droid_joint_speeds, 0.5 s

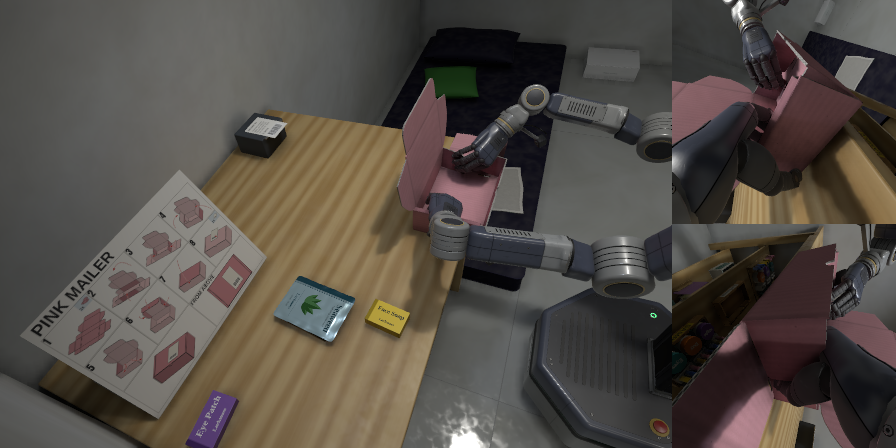R joints 21 18 -19 80 53 -62 -118, 581 -133 803, 72 3 -69, -1 100 2, 0, tips 14 41 123, 20 52 126, 5 51 126, -13 50 121, -29 49 109. L joints -1 37 13 57 48 -86 -115, 598 92 817, 43 -27 -86, 15 96 -22, 50, tips 15 -18 124, 21 -84 125, 4 -80 125, -13 -74 122, -27 -79 110. Torso joints 566. Base. Camera 474 750 1613, 34 -56 -76, -91 -38 -14

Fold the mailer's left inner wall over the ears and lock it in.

[0.00, 0.00, 0.00, 0.00, 0.00, 0.00, 0.00, 1.00, 0.000, 0.000, 0.000, 0.000, 0.000, 0.000, 0.000, 0.000, 0.000, 0.000, 0.000, 0.000, 0.000, 0.000, 0.000, 0.02, -0.02, 0.01, 0.01, 0.01, 0.01, -0.05, 0.56, -0.001, -0.012, 0.000, 0.000, 0.000, 0.000, 0.000, 0.000, 0.000, 0.000, -0.001, -0.002, 0.000, 0.011, 0.000, 0.000, 0.000, 0.000, 0.000]
